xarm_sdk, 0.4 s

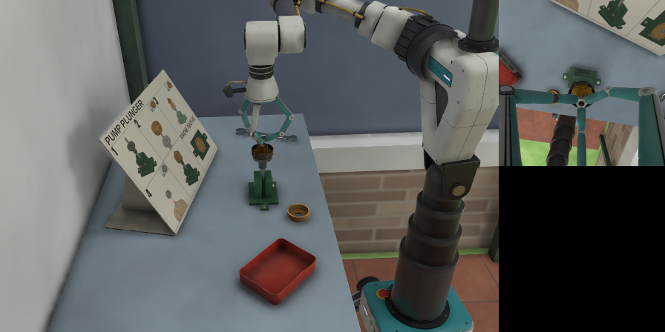R 476 -93 971, 0 0 -100, -41 -91 0, 13, tips 0 -14 167, 10 6 167, -12 6 167. Camera 613 975 1625, -8 -83 -55, -99 11 -3
arm.set_servo_cartesian([475.7, -92.7, 971.3, -179.8, 0.1, -24.5])
arm.set_gripper_position(64)
arm.move_thumb(0.0, -13.6, 166.8)
arm.move_index(10.5, 6.3, 167.2)
arm.move_middle(-11.6, 6.0, 167.0)

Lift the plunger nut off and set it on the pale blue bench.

arm.set_servo_cartesian([475.3, -94.6, 977.2, -180.1, 0.1, -24.7])
arm.set_gripper_position(0)
arm.move_thumb(0.0, -10.8, 165.4)
arm.move_index(5.5, 3.4, 164.3)
arm.move_middle(-6.8, 3.6, 164.5)
